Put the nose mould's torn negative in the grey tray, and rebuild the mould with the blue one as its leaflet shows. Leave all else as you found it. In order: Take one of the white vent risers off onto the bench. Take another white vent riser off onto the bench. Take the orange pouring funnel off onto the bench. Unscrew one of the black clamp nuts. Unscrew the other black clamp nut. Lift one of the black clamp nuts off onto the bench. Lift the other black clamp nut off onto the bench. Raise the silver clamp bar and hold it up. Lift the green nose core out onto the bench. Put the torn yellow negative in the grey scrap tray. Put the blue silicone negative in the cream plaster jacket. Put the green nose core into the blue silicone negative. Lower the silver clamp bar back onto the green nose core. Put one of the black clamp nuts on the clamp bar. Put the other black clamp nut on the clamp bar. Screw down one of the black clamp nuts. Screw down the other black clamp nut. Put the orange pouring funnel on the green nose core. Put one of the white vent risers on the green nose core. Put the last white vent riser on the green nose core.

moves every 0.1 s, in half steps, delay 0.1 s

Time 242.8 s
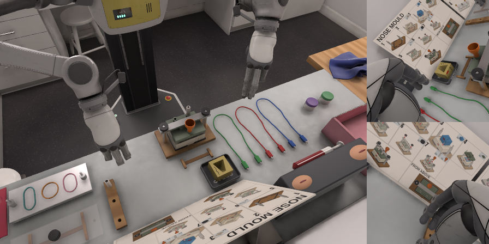C554 R458649327501600499542499409022t515531634i526570635m506570635r489544571e362575367 L553633382500600500518500598103t509510633i525388635m507388635r489456571e599570486

R441556446
R458572463
R479576482e503540492
R493568495
R499552502
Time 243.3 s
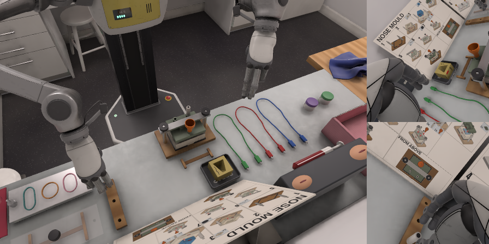C554 R446664316500600501542501409022t515531634i526570635m506570635r489544571e356583368 L553632382500600500518500598103t509510633i525388635m507388635r489456571e599570486

R499534504
hold
R499500502
hold
hold
hold
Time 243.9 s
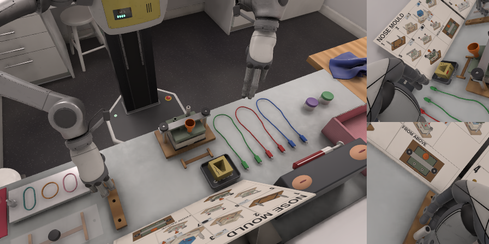C554 R446671316500600500542500409022t515531634i526570635m506570635r489544571e356588367 L553632382500600500518500598103t509510633i525388635m507388635r489456571e599570486

hold
R501498503
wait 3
Rt500502500i500497500m500497500
Rt501504500i500496500m500496500
Ri500496500m500496500
Rt501504500i500496500m500496500
